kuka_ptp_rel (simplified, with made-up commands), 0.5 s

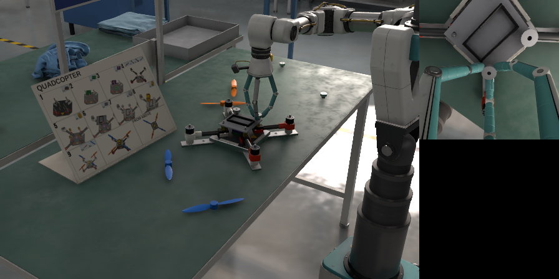R joints 85 8 -84 116 83 -99 169, 420 143 85, 0 0 -100, 47 -88 0, 18, tips 0 -15 199, 14 7 199, -13 8 199. Torso joints 299. Base. Camera -512 1300 817, 62 -62 -49, -71 -71 0

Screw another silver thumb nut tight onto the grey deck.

PTP_REL {A1 0.76, A2 0.26, A3 -0.38, A4 -0.01, A5 0.48, A6 0.83, A7 -24.78}
GRIP(23.0)
SET_thumb({thumb_x 0.0, thumb_y -15.6, thumb_z 4.4})
SET_index({index_x 21.0, index_y 9.0, index_z 7.4})
SET_middle({middle_x -19.6, middle_y 14.3, middle_z 7.6})
